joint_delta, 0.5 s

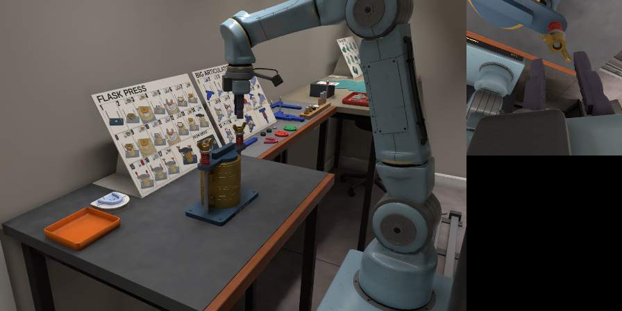R joints 6 10 -3 97 -25 88 -74, 482 -62 231, 0 1 -100, 63 -78 -1, 29. Torso joints 423. Camera 4 786 483, 47 -81 -35, -86 -51 0

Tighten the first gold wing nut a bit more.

R508503501521513468466500
